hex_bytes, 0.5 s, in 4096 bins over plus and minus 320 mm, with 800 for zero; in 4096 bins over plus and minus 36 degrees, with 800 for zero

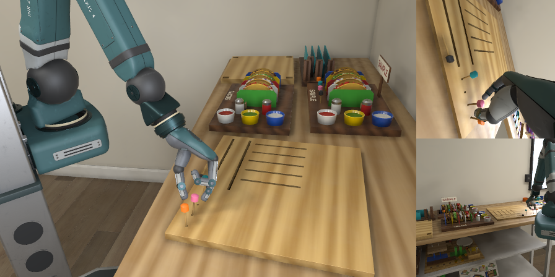R -53 430 578, -14 90 -42, 99 17 4, 14, tips 15 26 124, 16 67 126, 7 43 75. Base. Camera 495, -3 46 89, 100 6 0

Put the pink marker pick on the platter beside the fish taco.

7FF803803800800800F248008238018007D8800800800800800800800
